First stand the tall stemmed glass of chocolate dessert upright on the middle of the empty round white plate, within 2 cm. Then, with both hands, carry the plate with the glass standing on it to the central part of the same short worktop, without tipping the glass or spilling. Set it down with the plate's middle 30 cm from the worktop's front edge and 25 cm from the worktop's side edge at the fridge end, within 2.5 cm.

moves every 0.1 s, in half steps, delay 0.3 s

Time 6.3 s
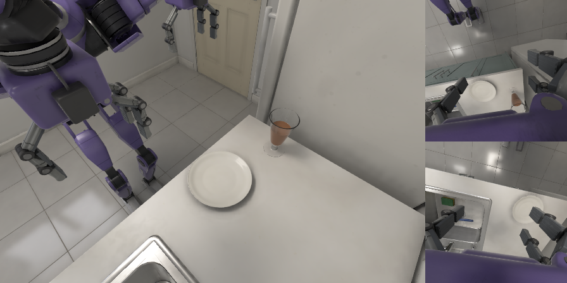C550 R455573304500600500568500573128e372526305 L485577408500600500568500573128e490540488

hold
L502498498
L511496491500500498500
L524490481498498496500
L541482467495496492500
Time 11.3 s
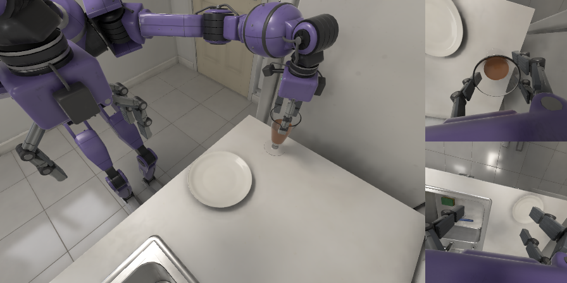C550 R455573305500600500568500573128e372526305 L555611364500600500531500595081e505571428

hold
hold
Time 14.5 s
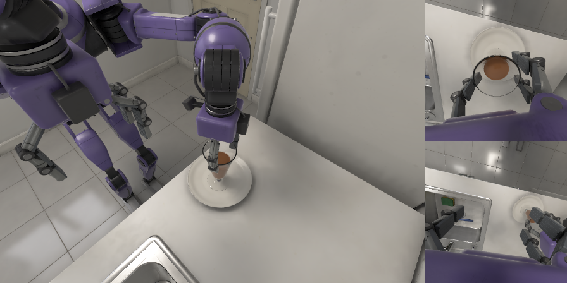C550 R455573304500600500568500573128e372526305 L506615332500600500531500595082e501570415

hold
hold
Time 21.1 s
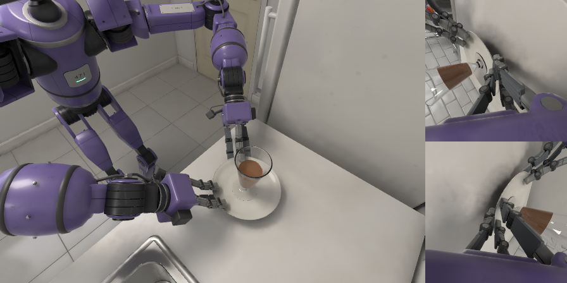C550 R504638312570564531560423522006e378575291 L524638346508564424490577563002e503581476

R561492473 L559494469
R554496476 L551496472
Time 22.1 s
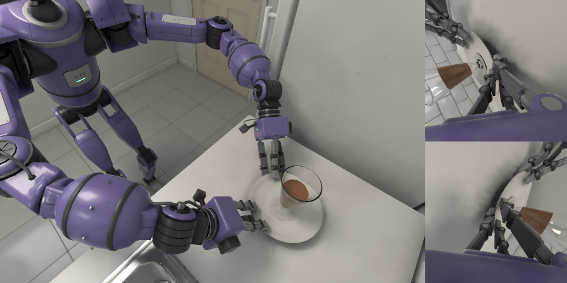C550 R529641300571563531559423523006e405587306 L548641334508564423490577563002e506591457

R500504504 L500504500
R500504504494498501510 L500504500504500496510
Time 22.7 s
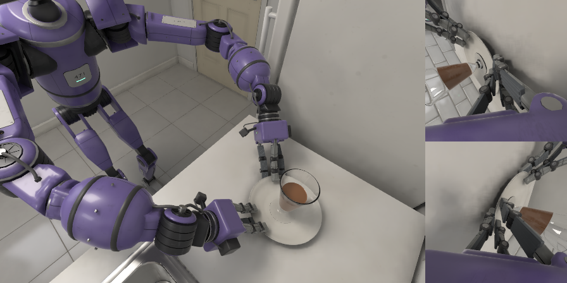C550 R529644300572563530558422524006e405590306 L548644334509563423491578562002e506593456

hold
hold
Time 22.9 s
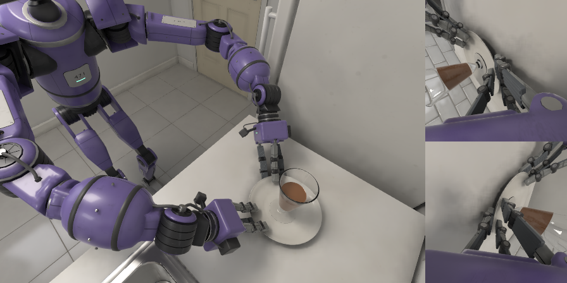C550 R529644300571563530558423524017e405590306 L548644334510563423492577563015e506593456

hold
R496498496 L499500508
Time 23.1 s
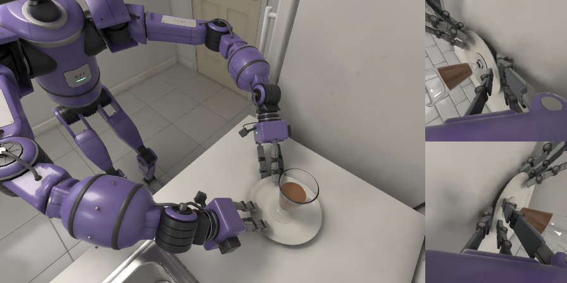C550 R529644300571564530559423525016e406589307 L548643334510564424492577563016e506592456

R487494493 L498496514
R481486490500500502500 L498488522
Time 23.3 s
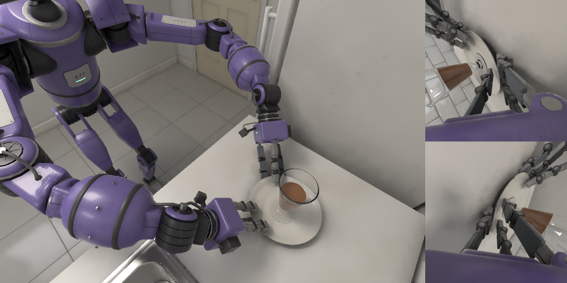C550 R529644300571564530559423525016e406589307 L548643334510564424492577564016e506592456

R477478490498500504500 L495480525502500502500
R475468497497504508500 L490468523508496503500
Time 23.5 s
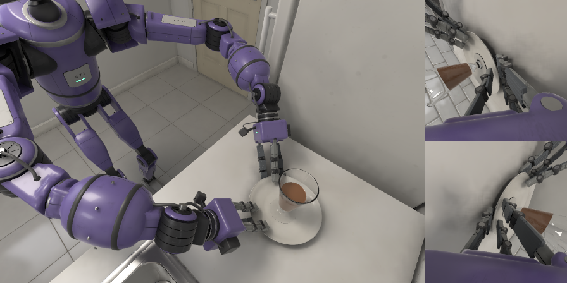C550 R528643300571564530559423525017e405589306 L548643335510564424492576564016e506592457

R472458503495510513540 L484456520514490502540
R471444509494516517540 L478442518521484504540
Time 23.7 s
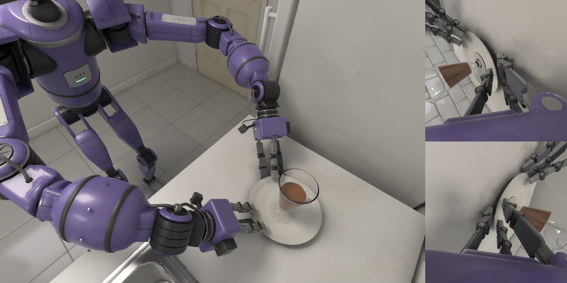C550 R526642299570565530560424525017e403588305 L547642337510565424492576564016e506591459

R469432513494520521540e487390495 L472432519523480506540
R468422518495520525540e493388507 L470424519523480506540
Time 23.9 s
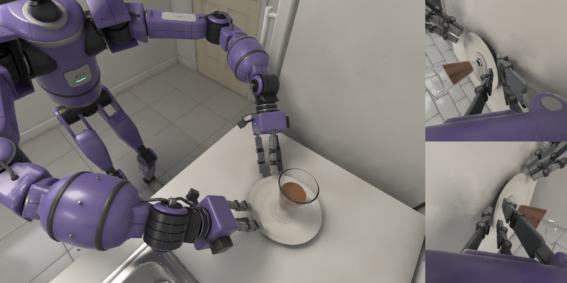C550 R523638299568568527563427525017e401584302 L546638340511568427489574567016e506588461

R468422518495520525540e496400515 L470424519523480506537e500442486
R475440515496516519540 L475438513519484506500
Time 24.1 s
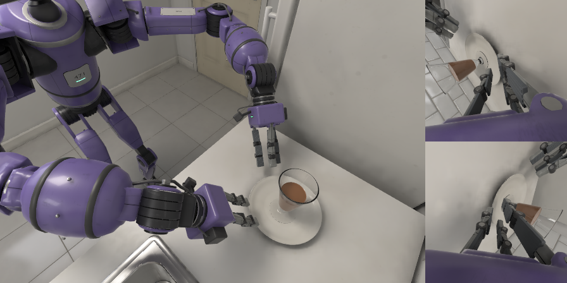C550 R519629300564574519571433521017e397568300 L543629342516575436482566573033e507578462

R485458508497510512533 L485456506513490505500
R492486503499504508500 L492484503506496503500
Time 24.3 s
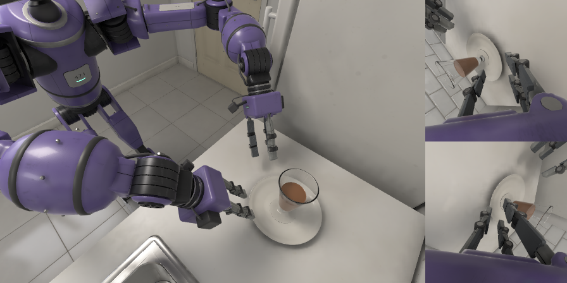C550 R516623302560579514577439518029e397562301 L540623344518579441476561576057e507575462

R502494502
hold
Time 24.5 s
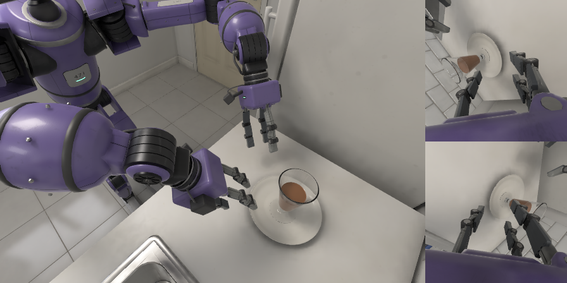C550 R513616303556582509581443514057e396553302 L538617346520583448471556578070e507569460

R500498502500500500500
hold
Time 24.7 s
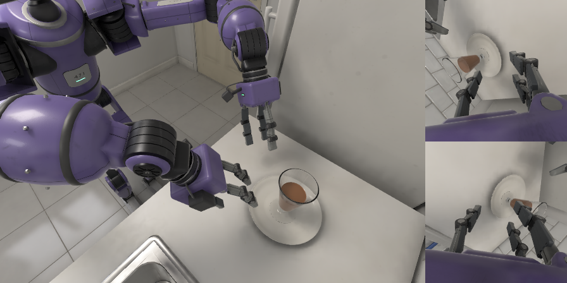C550 R513615303554584509583445513070e396551303 L537615346520584449470554578070e507568459

hold
hold
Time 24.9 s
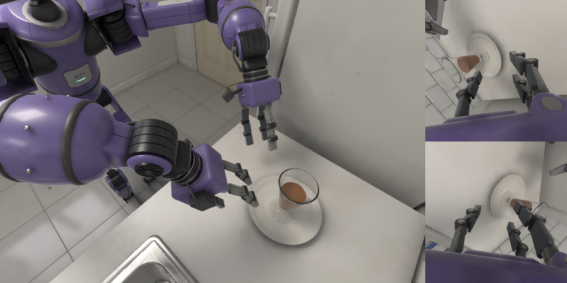C550 R513615304554584509583446513070e397551303 L537615346520584449470555578070e507568459

hold
hold
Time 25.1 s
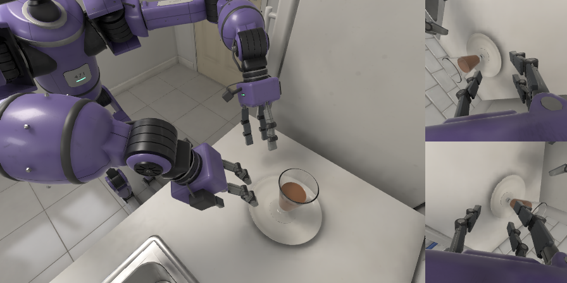C550 R513615304554584508583446513070e397551303 L537615346520584449470555578070e507568459

hold
hold
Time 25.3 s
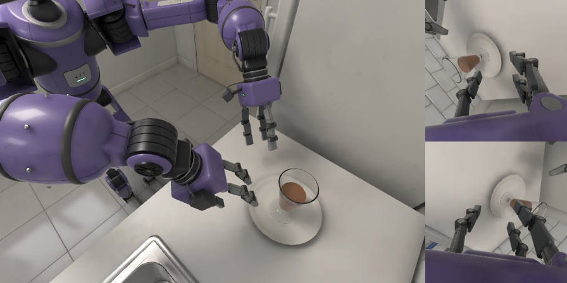C550 R513615304554584509583446513070e396551303 L537615346519584449470555578070e507568459

hold
hold
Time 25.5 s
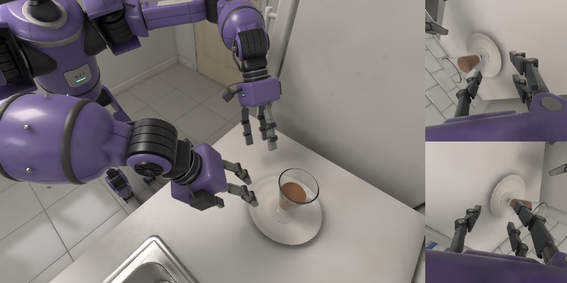C550 R513615304554584509583446513070e396551303 L537615346519584449470555578070e507568459

hold
hold
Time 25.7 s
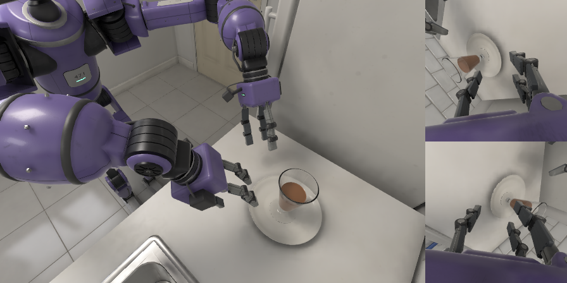C550 R513615304554584509583446513070e396551303 L537615346519584449470555578070e507568459

done
